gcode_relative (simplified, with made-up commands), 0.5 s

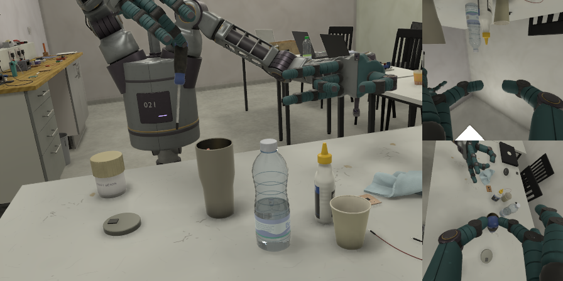R 882 237 439, 21 66 -72, 93 9 36, 21, tips 0 -25 231, 37 124 232, 0 24 233, -37 124 232. L 892 656 285, 92 -40 0, 40 92 0, 45, tips 0 38 208, 37 -164 206, 0 -35 211, -37 -161 209. Camera 1927 374 511, -95 -7 -31, -5 99 -9

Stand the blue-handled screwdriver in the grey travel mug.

T1 G91 G1 X70.4 Y46.0 Z8.4 A5.1 B16.5 C-14.6 S5.9
T2 G91 G1 X0.5 Y-0.2 Z-0.3 A0.0 B0.0 C0.0 S44.7
